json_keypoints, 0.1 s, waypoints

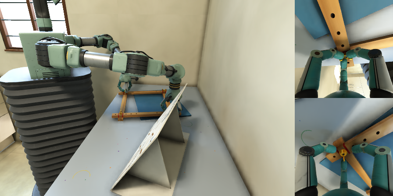R 612 -314 39, 0 1 -100, -11 99 1, 42, tips 0 -29 133, 26 15 133, -25 15 133. L 459 110 29, -1 1 -100, -10 -99 -1, 10, tips 0 15 131, 8 -5 130, -12 -8 132. Base. Camera 131 -1026 500, 38 83 -41, 91 -40 1
{"right": {"points": [612.5, -314.7, 158.5, 615.8, -344.8, 38.3, 608.7, -282.8, 38.8], "thumb": [0.0, -29.0, 132.5], "index": [25.7, 14.9, 132.7], "middle": [-25.0, 14.6, 132.8]}, "left": {"points": [460.2, 108.6, 148.6, 457.3, 95.5, 28.4, 460.4, 125.1, 28.8], "thumb": [0.0, 15.2, 130.9], "index": [7.7, -4.8, 130.1], "middle": [-12.2, -7.5, 131.9]}, "base": [0.0, 0.0, 0.000]}

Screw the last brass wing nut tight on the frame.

{"right": {"points": [611.3, -314.5, 158.9, 633.7, -336.5, 38.8, 589.2, -291.2, 39.0], "thumb": [0.0, -29.9, 133.4], "index": [26.1, 14.9, 132.4], "middle": [-25.1, 14.7, 132.7]}, "left": {"points": [459.0, 109.5, 148.3, 457.2, 100.9, 28.2, 459.0, 120.9, 28.5], "thumb": [0.0, 8.2, 126.7], "index": [-1.0, -9.2, 126.2], "middle": [-1.2, 6.4, 119.8]}, "base": [-0.1, 0.0, 0.001]}
